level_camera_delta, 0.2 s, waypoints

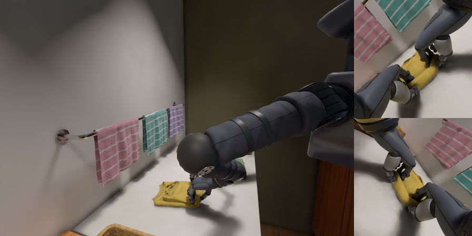R 95 474 787, -22 97 -4, -92 -22 -33, 4, tips 17 43 121, 21 62 125, 4 61 125, -13 59 122, -28 59 109. L 79 474 685, -20 97 11, 87 23 -43, 4, tips 17 -43 121, 20 -62 125, 4 -62 124, -13 -59 122, -28 -59 109. Base. Camera 492, 0 18 98, 100 3 0

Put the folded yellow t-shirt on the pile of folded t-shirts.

R500503502500500499496t501521490i499483494m500493497r500497500l501499500 L499504499499500499496t501481491i500515495m500507497r501503500l500501500 B500500500
